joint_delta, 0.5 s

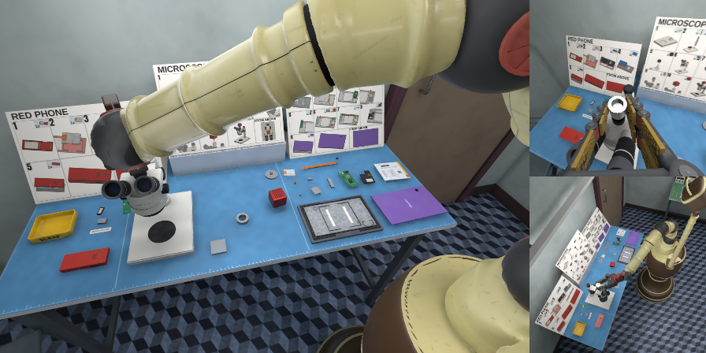R joints -60 19 27 73 -63 40 -89, 564 614 303, 76 17 -63, 22 -97 1, 33. Torso joints 178. Base. Camera 10 492 695, 68 -25 -69, -34 -94 1

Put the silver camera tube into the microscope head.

R500504512501481491525491 B500500500
